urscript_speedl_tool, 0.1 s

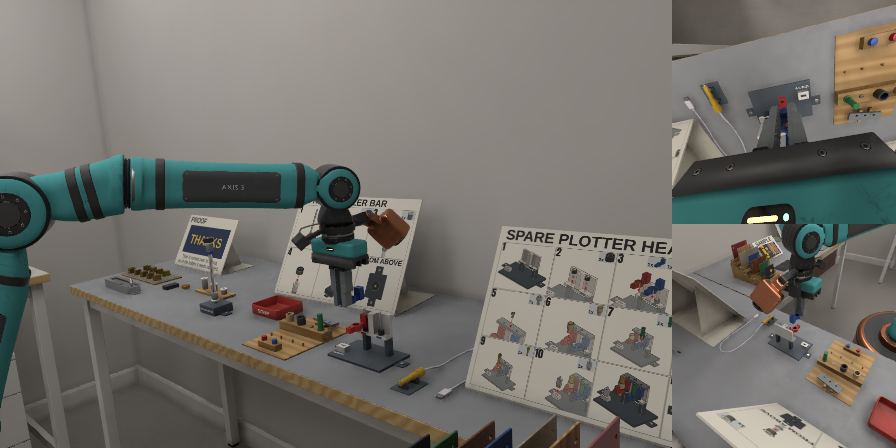R -14 357 1129, 0 100 1, -72 -1 69, 11. Camera 491, -1 18 98, 100 8 0

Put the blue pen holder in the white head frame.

speedl(in_tool([-0.009, -0.096, 0.012, 0.05, 0.00, 0.10]), a=5)
rq_move(255)
